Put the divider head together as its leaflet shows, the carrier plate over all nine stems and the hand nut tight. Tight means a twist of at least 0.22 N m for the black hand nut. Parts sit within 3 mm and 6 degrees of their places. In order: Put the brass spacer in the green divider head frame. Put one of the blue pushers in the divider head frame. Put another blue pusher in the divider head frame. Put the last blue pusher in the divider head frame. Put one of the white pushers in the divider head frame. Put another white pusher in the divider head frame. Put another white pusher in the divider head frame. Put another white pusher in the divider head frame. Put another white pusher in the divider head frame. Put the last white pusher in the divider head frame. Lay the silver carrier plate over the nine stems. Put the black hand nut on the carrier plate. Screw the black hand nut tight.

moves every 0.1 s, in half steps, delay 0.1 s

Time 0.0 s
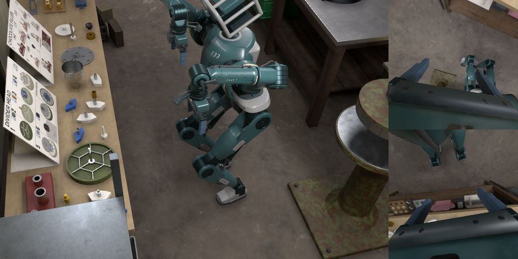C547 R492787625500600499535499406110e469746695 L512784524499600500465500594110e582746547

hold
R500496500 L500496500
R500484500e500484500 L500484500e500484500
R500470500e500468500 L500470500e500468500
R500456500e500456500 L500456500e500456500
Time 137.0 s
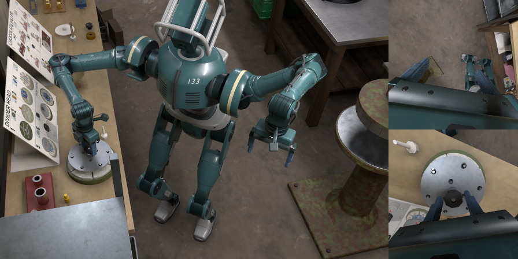C547 R407832526500600500573500431052e375781593 L567755460500600499410500544110e602718525

R500500500500500500460
R500500500500500500460
R500500500500500500460
R500500500500500500460
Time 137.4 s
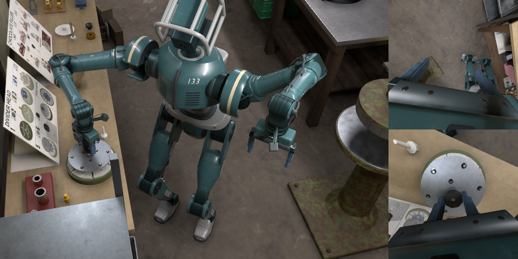C547 R407832526500600500573500431039e375781593 L567755460500600499410500544110e602718525

hold
hold
R500500500500508500500
R500500500500550500500e501494497
R500500500500594500500
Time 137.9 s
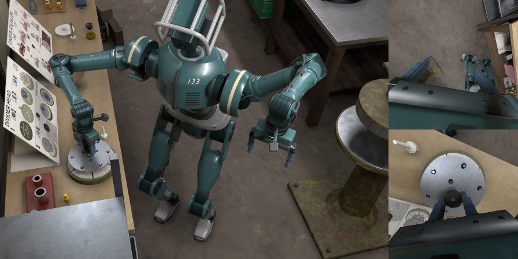C547 R407832526500600500569500427038e375781593 L567755460500600499410500544110e602717525

R498500501500618500500
R498500501500622500500
R498500501500624500500
R498500501500624500500
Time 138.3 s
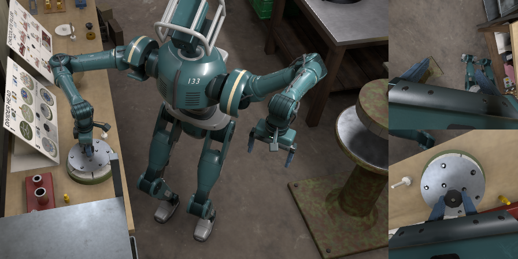C547 R407832526500600500494500400038e375782593 L567755460500600499410500544110e602717525

R498500501500626500500e500498500
R498500501500624500500
R499500503500624500500
R499500503500622500500
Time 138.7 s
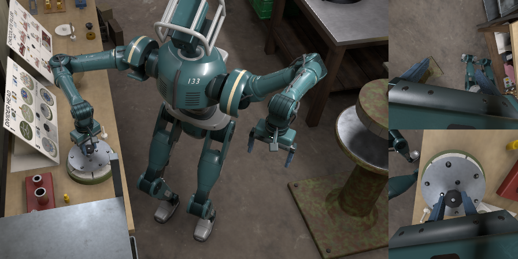C547 R407832525500600500418500442038e375782593 L567755460500600499410500544110e602717525

R499500503500624500500
R499500503500624500500
R499500503500624500500e499498503
R499500503500624500500
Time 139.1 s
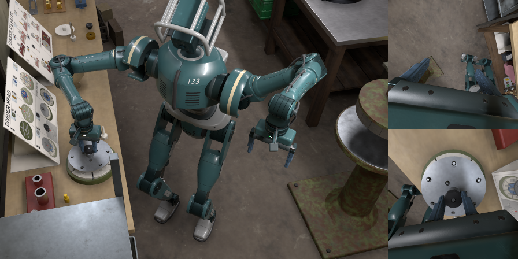C547 R407832525500600500404500526038e375783593 L567755460500600499410500544110e602717525

R501500502500624500500
R501500502500622500500
R501500502500604500500
R501500502500584500500
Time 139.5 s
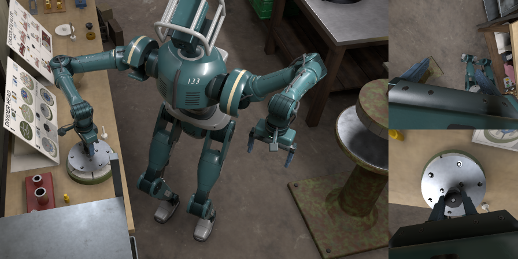C547 R407832526500600500458500591038e375784593 L567755460500600499410500544110e602717525

R501500502500564500500
R501500502500550500500e501494497
R501500502500538500500
R501500502500532500500
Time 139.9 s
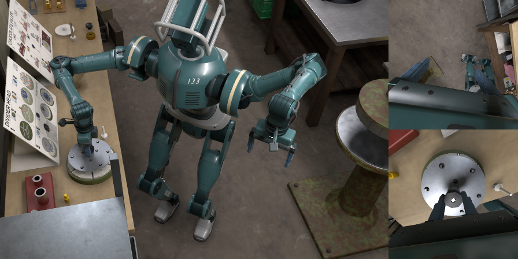C547 R407832526500600500499500600038e375783593 L567755460500600499410500544110e602717525

R501500502500520500500
hold
hold
R501500502500502500527
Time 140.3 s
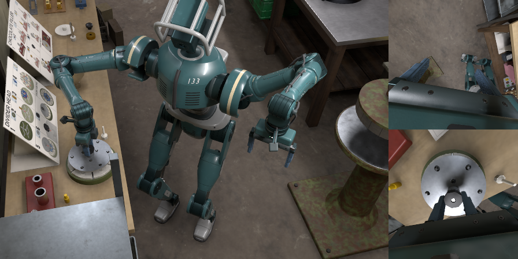C547 R407832526500600500510500599038e375783593 L567755460500600499410500544110e602717525

hold
hold
hold
hold
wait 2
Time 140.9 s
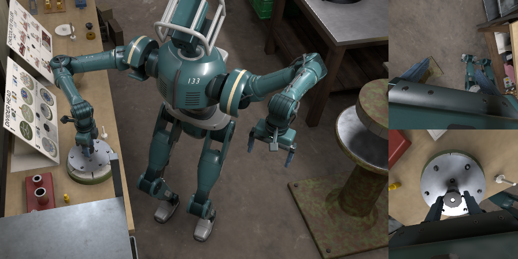C547 R407832526500600500511500599054e375783593 L567755460500600499410500544110e602717525

hold
R502494499
R511472498
R524448493501498502500
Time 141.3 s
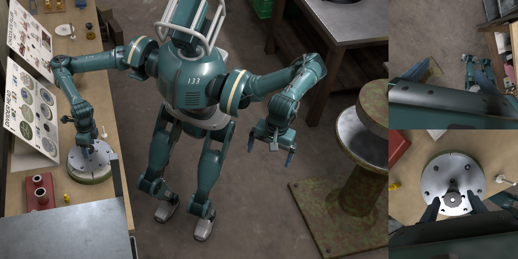C547 R407831526500600500511500599065e375783592 L567755460500600499410500544110e602717525

R553438488
R584438481500496500500
R609448479e522478408
R620458476e529464400
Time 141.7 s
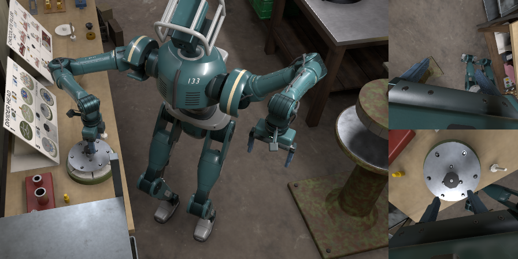C547 R417820524499600500510500600065e376781584 L567755460500600499410500544110e602717525

R624464476502496499500e539446394
R624466476e551450394
R613472478500498500500e556446408
R600474480500498500500e556446423
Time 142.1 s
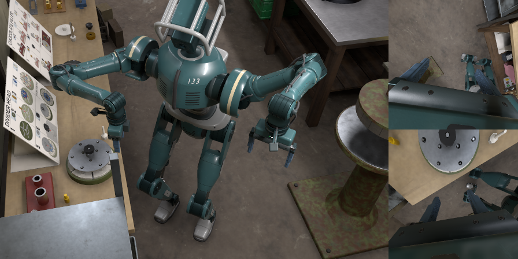C547 R446811518499600501507499600065e387768557 L567754460500600499410500544110e602717525

R576480484e546464444
R555484489499498498500
R530494494
hold
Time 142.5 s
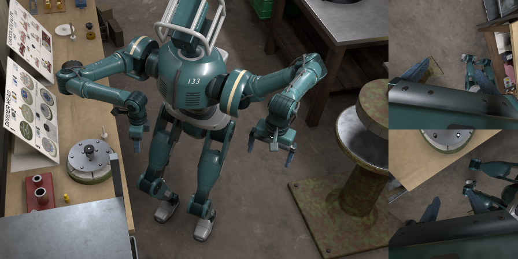C547 R459808515499600501506499600065e395763549 L567755460500600499410500544110e602717525

hold
R500500500
hold
hold
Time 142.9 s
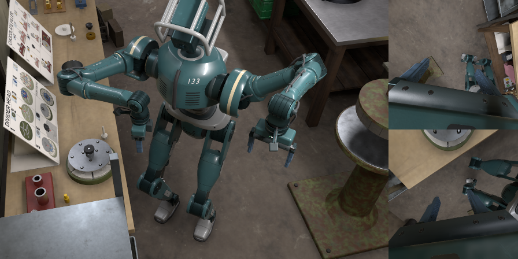C547 R461807515499600500506500600065e395763548 L567755460500600499410500544110e602717525

hold
hold
hold
hold
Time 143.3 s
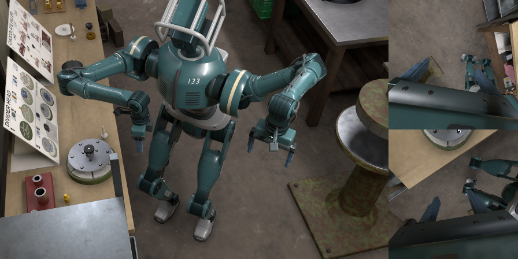C547 R461807515499600500506500600065e395763548 L567755460500600499410500544110e602717525

hold
hold
hold
hold
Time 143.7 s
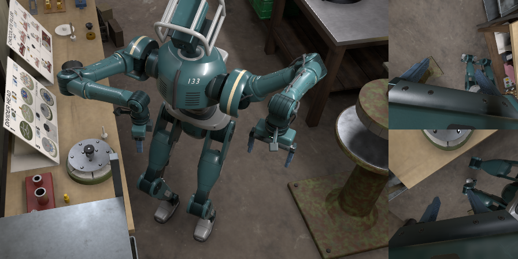C547 R461807515499600500506500600065e395763548 L567755460500600499410500544110e602717525

done
